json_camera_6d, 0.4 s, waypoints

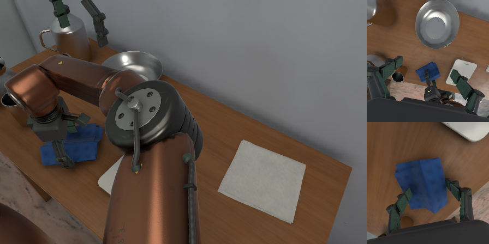R -325 71 775, -5 52 86, 15 85 -50, 104. L -267 -232 717, -3 66 75, 81 45 -37, 138. Camera 664, 3 -66 -75
{"right": {"position": [-0.325, 0.071, 0.775], "rotation": [0.987, -0.100, 0.123, 0.149, 0.851, -0.504], "gripper": 0.104}, "left": {"position": [-0.267, -0.232, 0.717], "rotation": [0.583, -0.604, 0.544, 0.812, 0.453, -0.367], "gripper": 0.138}}

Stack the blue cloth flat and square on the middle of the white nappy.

{"right": {"position": [-0.326, 0.061, 0.781], "rotation": [0.987, -0.104, 0.120, 0.149, 0.865, -0.478], "gripper": 0.076}, "left": {"position": [-0.266, -0.232, 0.718], "rotation": [0.583, -0.603, 0.545, 0.812, 0.453, -0.367], "gripper": 0.138}}
